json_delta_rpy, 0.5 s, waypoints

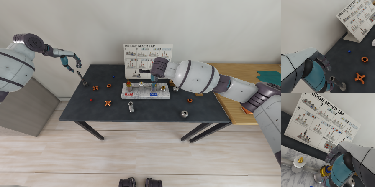R 722 -95 892, 0 -1 -100, 98 -21 0, 48, tips 21 23 153, 34 91 155, 10 92 154. L 785 502 975, 0 0 -100, -93 36 0, 34, tips 21 -31 153, 34 -85 155, 9 -85 154. Base. Head 1 52. Camera 204 1 1407, 62 1 -78, 2 -100 0

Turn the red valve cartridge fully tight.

{"right": {"position": {"x": 0.2, "y": 10.7, "z": 58.6}, "rotation": {"roll": 0.0, "pitch": 0.2, "yaw": 1.0}, "grip": 0.39, "thumb": {"thumb_x": 0.2, "thumb_y": 0.5, "thumb_z": 0.1}, "index": {"index_x": 0.1, "index_y": -0.3, "index_z": 0.1}, "middle": {"middle_x": 0.1, "middle_y": 0.1, "middle_z": -0.2}}, "left": {"position": {"x": -0.3, "y": 0.2, "z": 0.1}, "thumb": {"thumb_x": 0.3, "thumb_y": -0.3, "thumb_z": 0.1}, "index": {"index_x": -0.1, "index_y": 0.6, "index_z": 0.0}, "middle": {"middle_x": 0.0, "middle_y": 0.5, "middle_z": 0.2}}, "base": {"forward": 0.1, "left": -0.1, "turn_left": 0.0}}
